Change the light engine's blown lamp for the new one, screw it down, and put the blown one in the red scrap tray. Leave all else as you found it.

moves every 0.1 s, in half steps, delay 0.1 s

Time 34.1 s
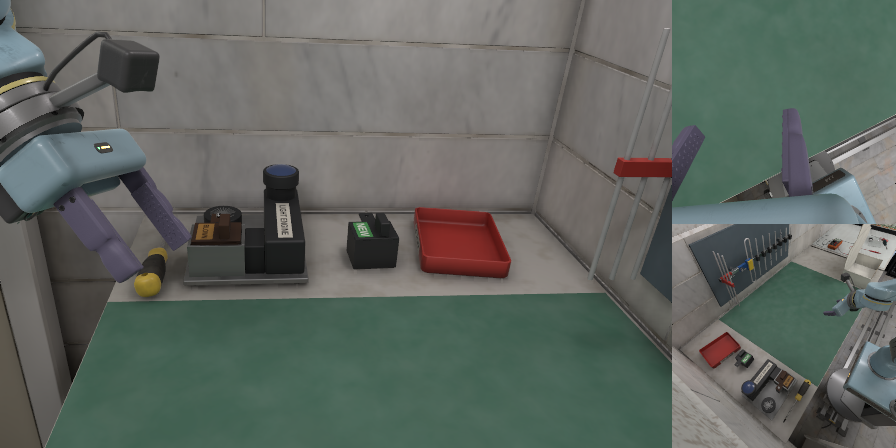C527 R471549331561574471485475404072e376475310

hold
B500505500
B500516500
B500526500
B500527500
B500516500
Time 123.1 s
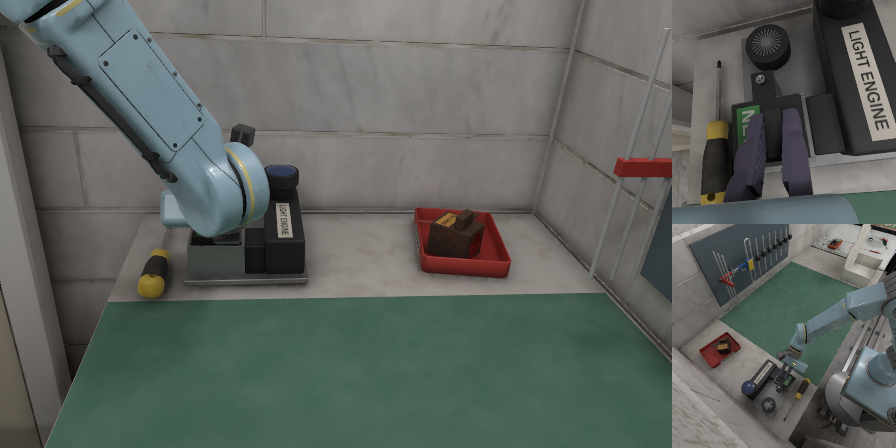C527 R470586426490557581599501512014e429495359

hold
R500504500
R500508500
R500508500
R500508500
hold
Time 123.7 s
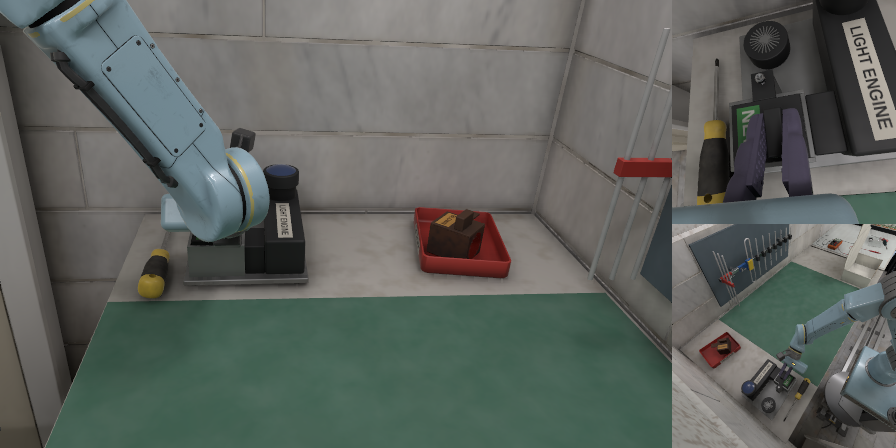C527 R470587426490557582599501512014e430495360

hold
R500504500
R500502500500500500513
R500500500
hold
hold
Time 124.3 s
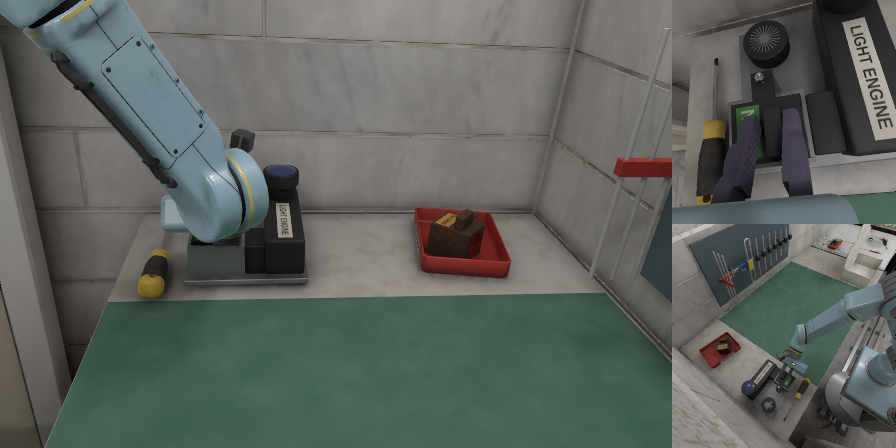C527 R470588426490557581599500512026e430495360

hold
R504490500
R504478500500500500523
R490460494
R469452489
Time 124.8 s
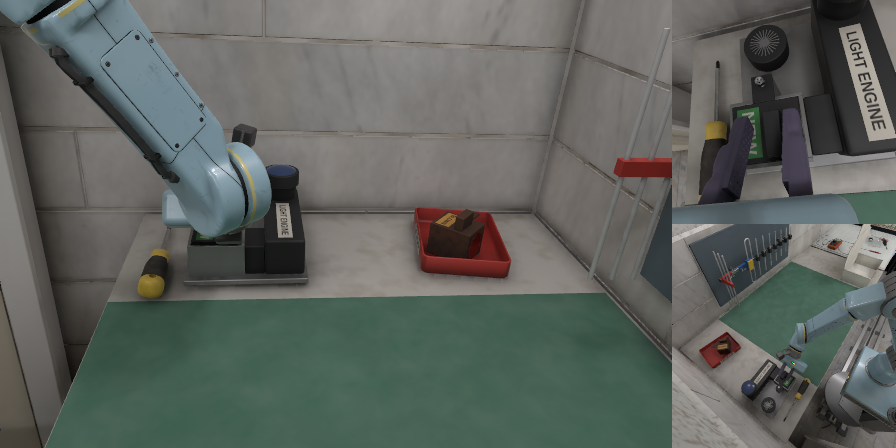C527 R471585426490557582599500512027e429494359

R448464482
R437484479
R446494483
R468496490
R486500496
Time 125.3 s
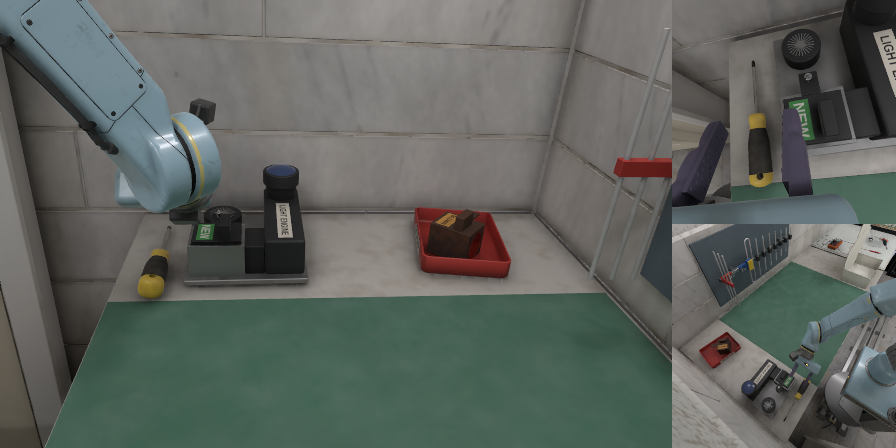C527 R458577421490557582599500512050e418487352

hold
hold
hold
R496510500
R487526498
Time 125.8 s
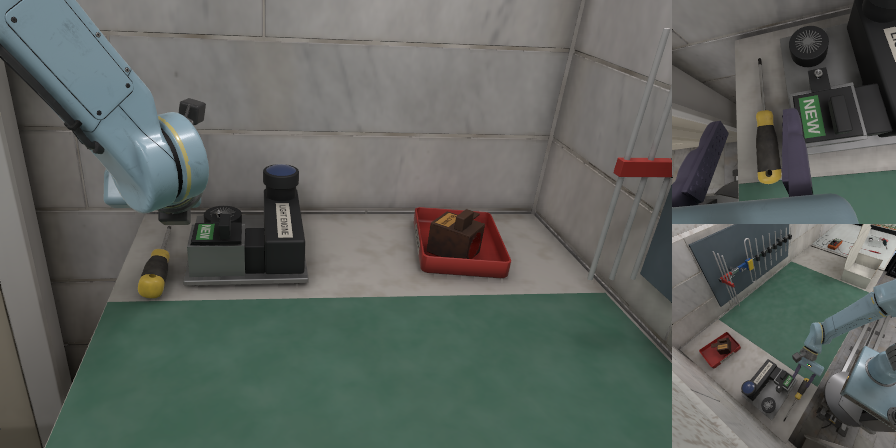C527 R456578420490557582599500512050e417486352

R479550495497498499500
R474570493497496499500e530524536
R479582495500496500500e541536544
R486582496e549542542
R494566497
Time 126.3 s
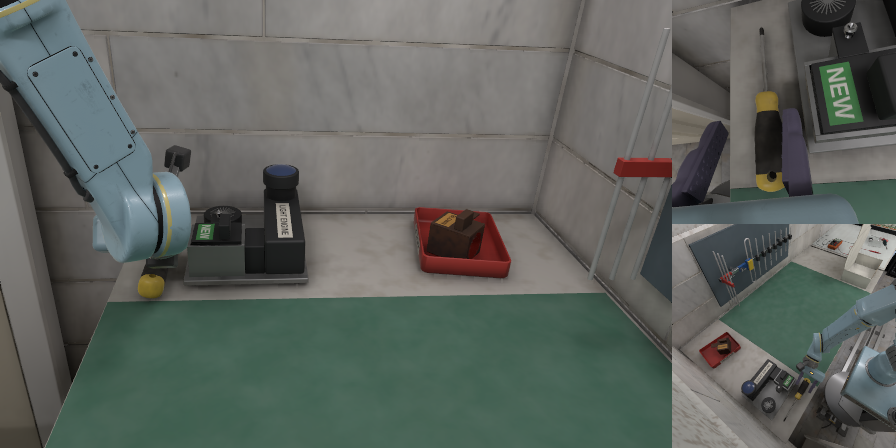C527 R451594419488558581599500514050e423491359

R495546498
R495530498
R496522500
R496512500
hold
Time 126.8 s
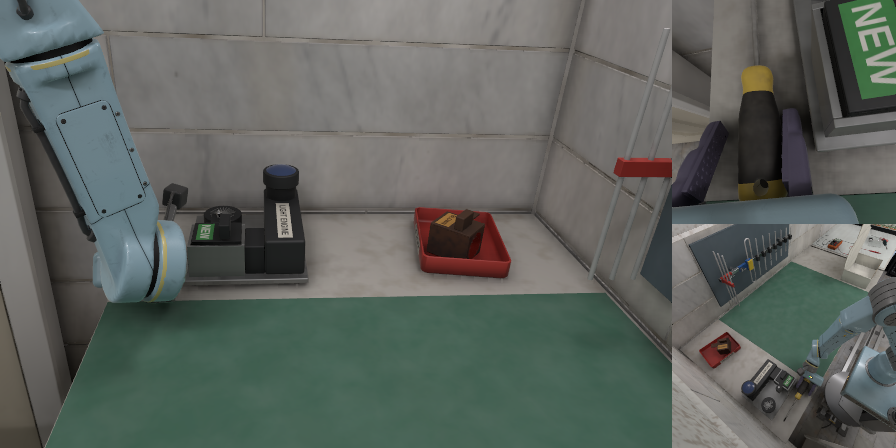C527 R449605419488557581599500514050e431498365

hold
R500500500500500500473
hold
hold
hold
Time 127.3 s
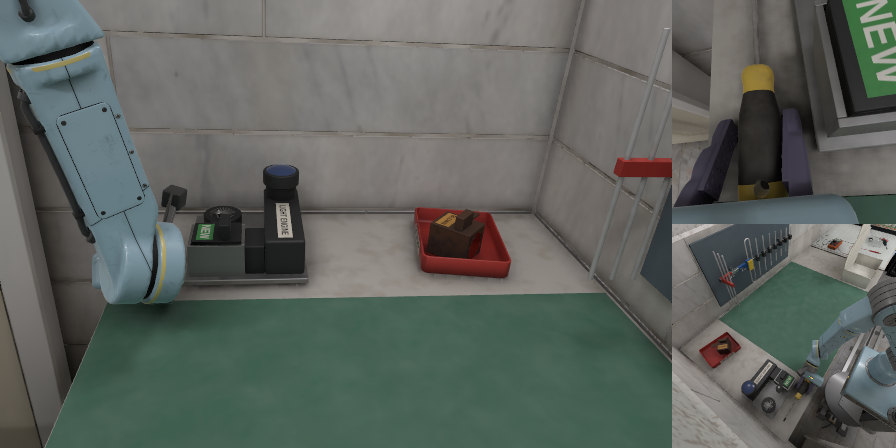C527 R449605419488557581599500514034e431499365

hold
hold
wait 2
R502486499
R502470499
R500452500
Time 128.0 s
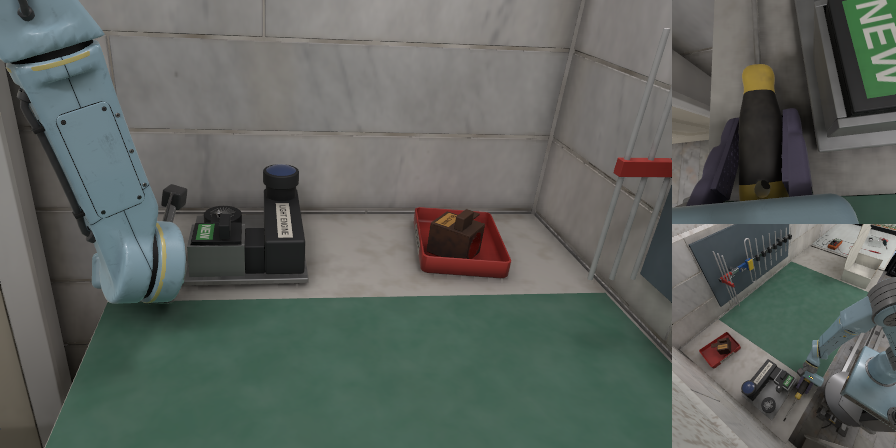C527 R449604419488558581599500514033e430498365

R500440500500498500500
R505432497500496496500
R515434490500490487500
R539446471500470462500
R561460452501452438500
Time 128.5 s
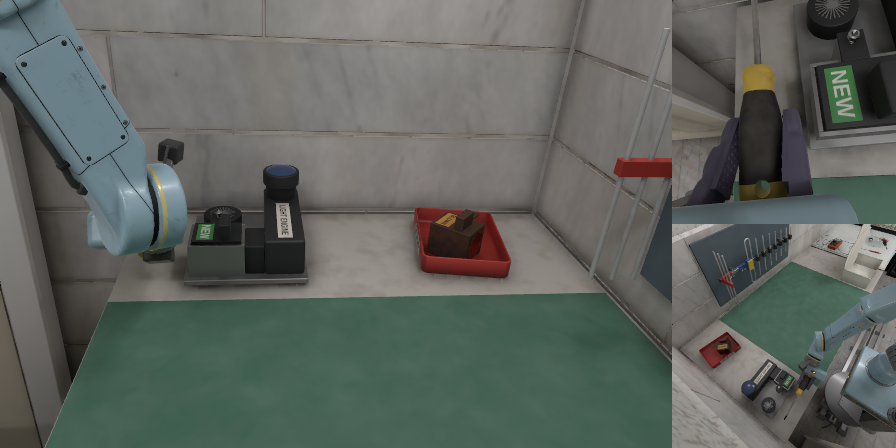C527 R451588418488559580598495518033e421489356

R567462447501444429500
R558458451499444426500
R543454457499444426500
R533450460499444426500
R521448462500444428500
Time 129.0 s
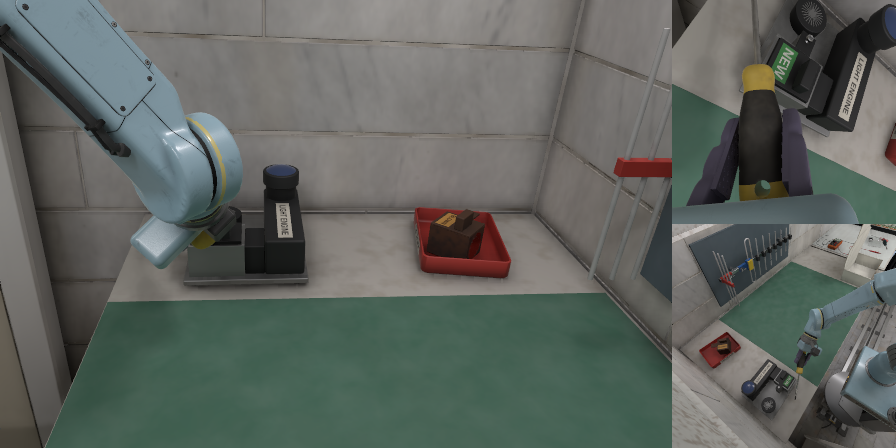C527 R466576405489565575555441559033e419485345

R509446461499442426500
R498450467500442428500
R496456471499440426500
R501466484497440429500
R504476495495438430500
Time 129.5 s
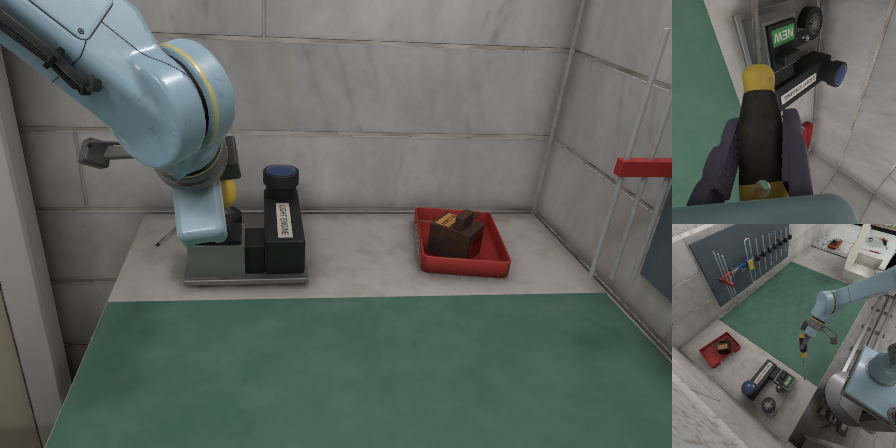C527 R469563395497570572470431566033e409480335

R510486506493436431500
R512496510491436432500
R511508508491438435500
R508518503492444441500
R504526498493460456500
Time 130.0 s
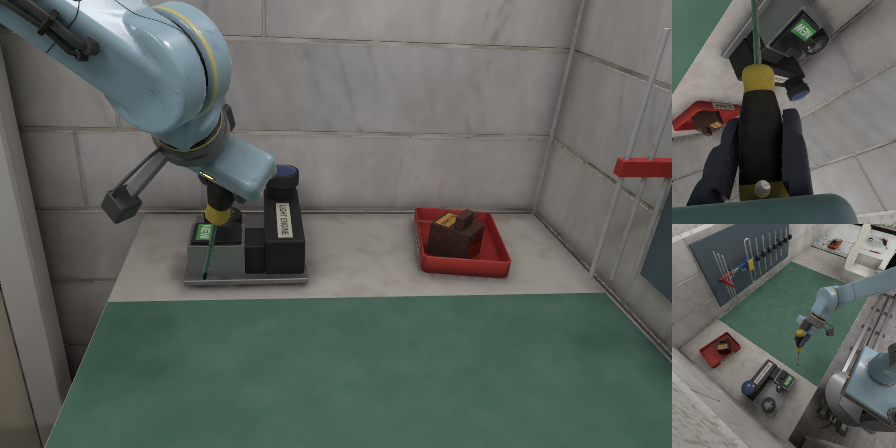C527 R471560396502574567407476530033e407479334

R500532496497474472500
R501532497497486486500
R502528499
R500524500500500500500
R499518498
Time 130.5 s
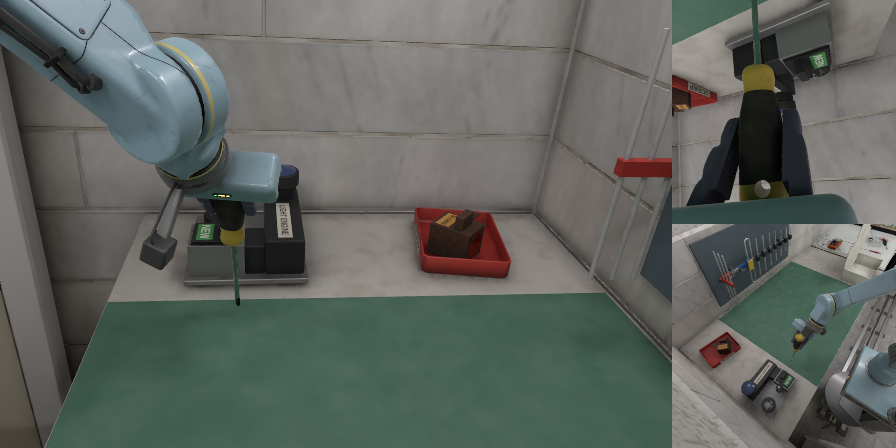C527 R472568396505576565400500508033e410480335

R499510498
hold
hold
R501508502
R501510502
hold
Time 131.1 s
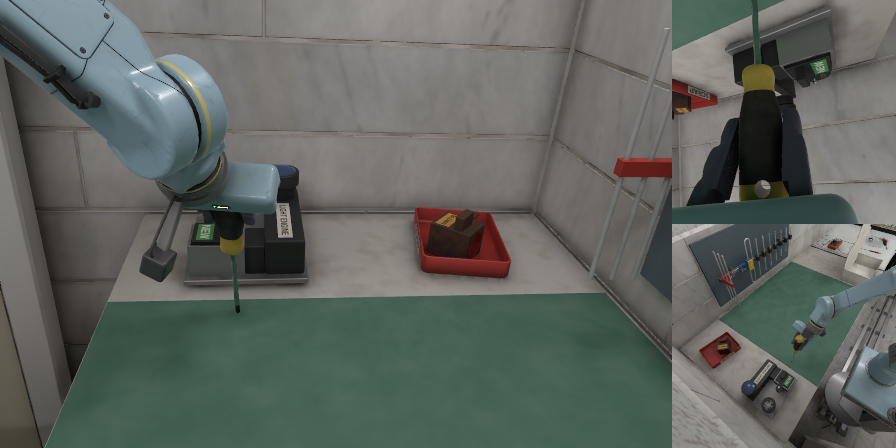C527 R471570396506575566400501508033e412480335

hold
R501510502494500501500
R501510502488500502500
R498510501480500504500
R497512499472500503500
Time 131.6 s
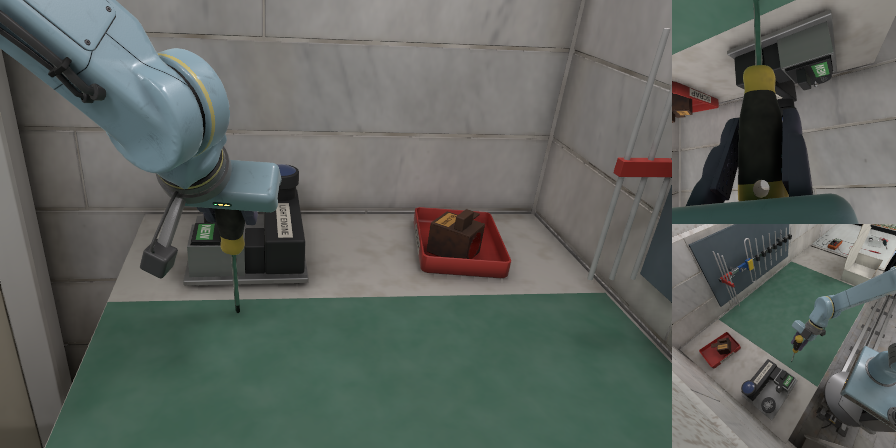C527 R472570395506578562400501508033e412480335

R497512499469500505500
R497510499465500507500
R499510498465500507500
R497510499464500505500
R498510496463500506500e503508539
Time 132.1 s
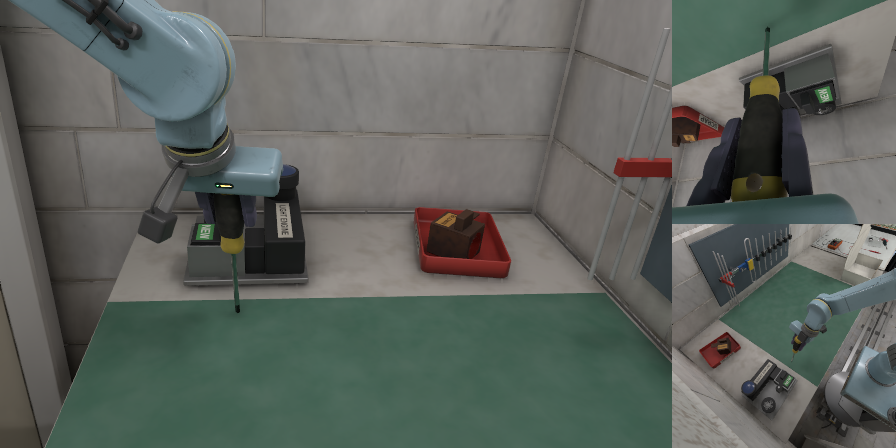C527 R471571395504593538400501508033e410481340

R498508496464500505500
R499508498466502504500
R502508495468502503500
R503508496474500502500
R503506496480500501500
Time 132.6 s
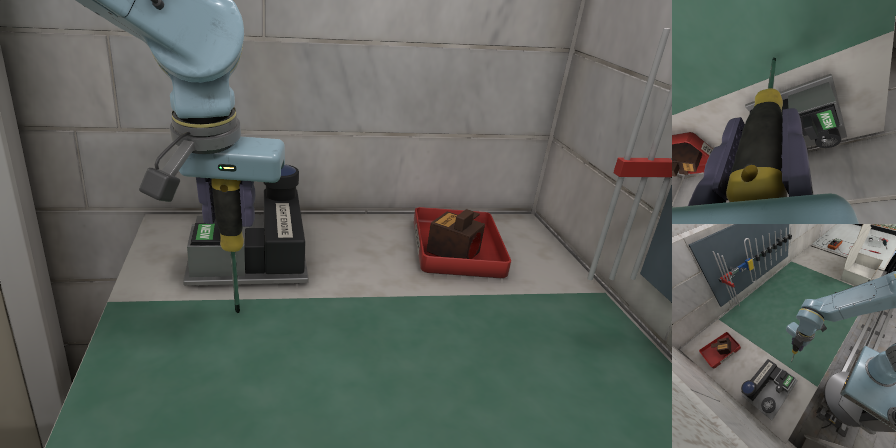C527 R471571394501599511400500508032e410483348

R501496497
R500482496
R499452498497494499500
R502426499499484498500
R504412498498458496500
